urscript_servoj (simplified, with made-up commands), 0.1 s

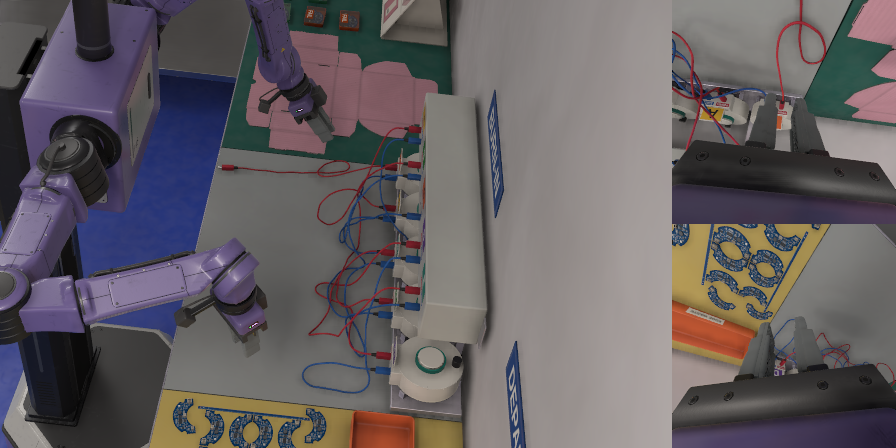R joints 105 102 80 123 -53 -105 15, 391 -416 1032, 13 12 -98, -64 76 0, 26. L joints 140 -9 -13 131 -43 34 25, 481 289 934, 57 -3 -82, 5 100 0, 20. Torso joints 799. Base. Camera 500 -1442 2329, 1 72 -70, 99 7 9
right: servoj([1.8373, 1.7716, 1.4007, 2.1484, -0.9328, -1.8251, 0.2565])
right: rq_move(185)
left: servoj([2.4491, -0.1634, -0.2190, 2.2848, -0.7526, 0.6014, 0.4360])
left: rq_move(201)
set_torso([0.799])
set_base([0.000, 0.000, 0.0000])

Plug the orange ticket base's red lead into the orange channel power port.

right: servoj([1.8373, 1.7707, 1.4014, 2.1499, -0.9327, -1.8259, 0.2593])
left: servoj([2.4560, 0.0004, -0.2749, 2.3003, -1.1184, 0.6784, 0.2657])
set_base([0.000, 0.000, -0.0003])
